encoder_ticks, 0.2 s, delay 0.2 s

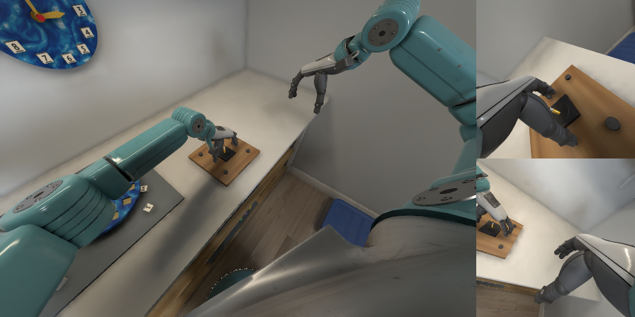R joints 29 82 4 117 79 -80 25, 461 -415 219, -3 2 -100, 100 5 -3, 87, tips 15 -4 125, 21 98 125, 4 98 125. L joints 81 -10 -80 53 70 -52 -7, 543 -175 30, 1 0 -100, -38 93 0, 94, tips 15 6 124, 21 -104 124, 4 -102 124. Torso joints 240. Base. Head -27 51. Camera 163 -34 487, 56 -29 -78, -46 -89 0
2374,2979,2089,3383,2950,1135,2332,87,15,-4,125,21,98,125,4,98,125,2967,1933,1137,2656,2847,1457,1965,94,15,6,124,21,-104,124,4,-102,124,240,0,0,2048,1738,2632

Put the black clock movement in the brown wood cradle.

2692,2796,1803,3349,2825,1024,2407,88,15,-5,124,21,98,125,4,98,125,2999,1941,1110,2675,2879,1455,1988,91,15,5,124,21,-99,125,4,-102,125,240,0,0,2048,1738,2632
